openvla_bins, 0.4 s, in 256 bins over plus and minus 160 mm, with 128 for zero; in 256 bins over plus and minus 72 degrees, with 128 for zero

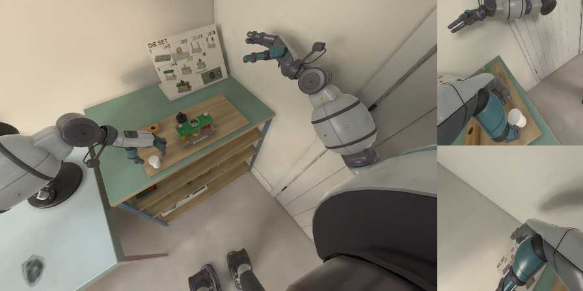R 111 -353 571, -98 -14 11, 18 -85 49, 119, tips 21 -14 152, 30 130 154, 6 130 155. L -271 44 642, 0 54 84, -87 42 -27, 62, tips 21 -17 153, 30 -99 155, 6 -100 155. Base. Camera 652, 0 -55 -84

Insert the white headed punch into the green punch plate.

128 128 128 128 128 128 255 128 128 128 128 128 128 128 128 128 127 137 140 128 128 128 100 128 124 128 128 133 128 128 134 128 128 128 128
